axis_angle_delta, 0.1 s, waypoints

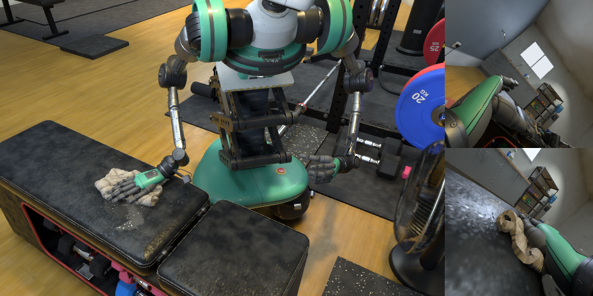R 305 -496 413, 16 -44 -88, 29 -83 47, 29, tips 55 104 74, 27 144 97, 5 152 103, -19 146 96, -41 123 84. L 389 77 568, -21 -96 17, -94 16 -29, 96, tips 15 12 123, 21 -106 124, 4 -106 125, -13 -107 122, -28 -104 102. Camera 1169 -402 1268, -78 19 -59, 23 97 1

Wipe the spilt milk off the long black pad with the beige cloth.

right position: 2.2 5.0 -0.6; rotation: 0.81 0.37 0.45 1.5; gripper: 2.8; thumb: 0.1 0.0 0.0; index: 0.0 0.0 0.1; middle: -0.1 -0.1 0.1; ring: 0.4 -0.4 0.4; little: 0.2 -0.1 0.1
left position: 0.1 -0.1 -0.1; rotation: -0.14 -0.99 0.05 0.2
